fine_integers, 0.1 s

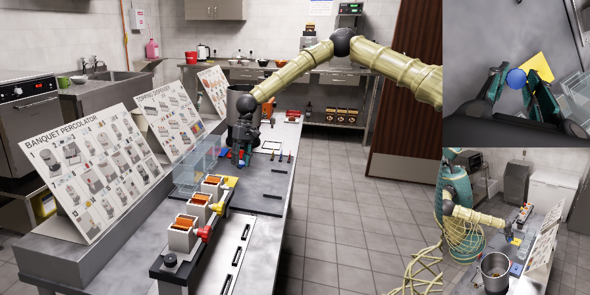R 798 -293 92, 4 25 -97, 81 56 18, 38. Base. Camera 642 829 614, 19 -91 -38, -98 -21 0
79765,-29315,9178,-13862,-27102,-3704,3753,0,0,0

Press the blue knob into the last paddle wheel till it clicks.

79173,-25740,10185,-13160,-28758,-4471,2662,-4,3,-5
